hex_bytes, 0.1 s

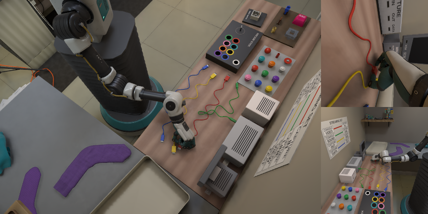R 7 1011 253, -33 77 -55, 85 -1 -52, 17, tips 16 25 106, 17 70 108, 6 44 74, -10 40 66, -21 39 59. Base. Camera 1012, -8 91 42, 100 9 0

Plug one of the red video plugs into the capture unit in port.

800800800800800800E6A800800800800800800800800800800800800800800800800800800
